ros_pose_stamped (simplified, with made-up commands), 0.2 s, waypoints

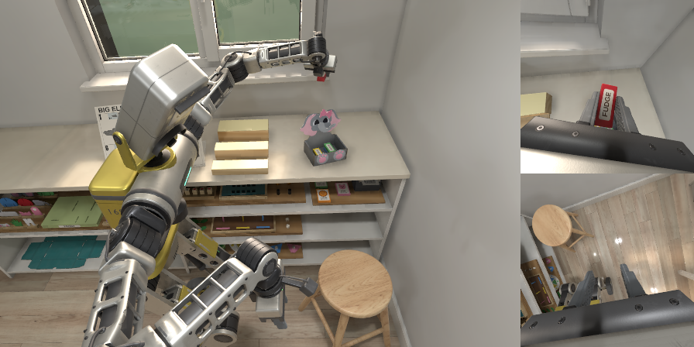R 373 -290 216, 21 0 -98, 0 -100 0, 46. L 505 595 357, 19 67 -72, 96 -28 0, 29. Base. Camera 390 -615 923, -10 74 -67, 100 8 -5
right_pose: {position: {x: 0.3726, y: -0.2898, z: 0.2157}, orientation: {x: -0.995, y: -0.001, z: -0.104, w: 0.000}}
right_gripper: {position: 0.0464}
left_pose: {position: {x: 0.5046, y: 0.5951, z: 0.3571}, orientation: {x: -0.741, y: -0.557, z: -0.299, w: 0.227}}
left_gripper: {position: 0.0286}
base: {forward: 0.0000, left: 0.0000, turn_left: 0.000}

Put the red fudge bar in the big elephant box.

right_pose: {position: {x: 0.3724, y: -0.2898, z: 0.2158}, orientation: {x: -0.995, y: -0.001, z: -0.104, w: 0.000}}
left_pose: {position: {x: 0.5044, y: 0.5951, z: 0.3573}, orientation: {x: -0.741, y: -0.557, z: -0.299, w: 0.227}}
left_gripper: {position: 0.0248}
base: {forward: 0.0372, left: -0.0007, turn_left: -0.016}
